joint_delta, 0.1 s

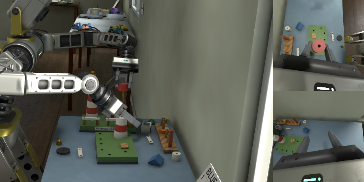R joints 52 97 -54 120 -93 36 7, 462 -366 252, 72 26 -64, 34 -94 0, 64. L joints 91 36 -85 93 -62 68 -46, 453 25 258, -10 -61 -79, -99 16 0, 42. Torso joints 392. Base. Camera 347 -1670 728, 9 96 -28, 100 -8 6

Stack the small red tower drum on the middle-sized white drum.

L496501499501497497498490 B500500500
